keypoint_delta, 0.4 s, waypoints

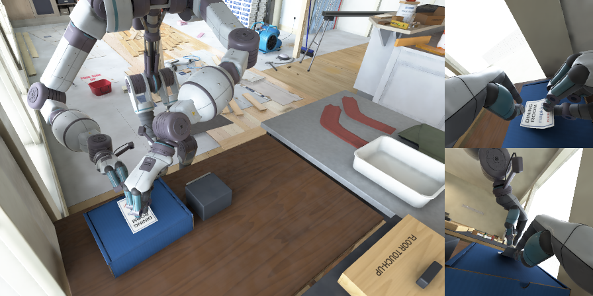R -266 623 550, 52 56 -65, 17 -81 -56, 0, tips 22 51 152, 25 66 155, 9 56 79. L -211 604 484, -9 97 -22, 35 24 91, 0, tips 22 -46 153, 25 -70 155, 8 -54 93. Base. Camera 736, 2 61 79, 100 -3 0

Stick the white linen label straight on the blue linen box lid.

R500500499499507506502500500t502508497i502489496m500500500 L500505500499501500499501500t500501500i500500500m500500500 B500500500
